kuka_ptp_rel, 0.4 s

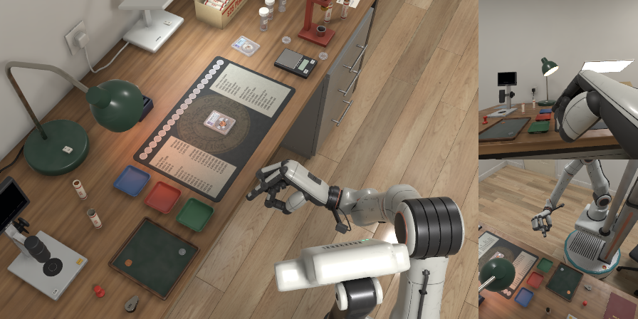R joints -35 22 131 80 100 -149, 270 490 119, -54 72 -44, 34 66 67, 0, tips 30 63 114, 24 68 177, 8 62 106, -14 57 94, -32 55 84. Torso joints 328. Camera -306 167 1317, 46 29 -84, 51 -86 -2

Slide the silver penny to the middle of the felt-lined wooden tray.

PTP_REL {A1 -10.26, A2 -0.95, A3 -3.11, A4 1.08, A5 -10.21, A6 -3.26}
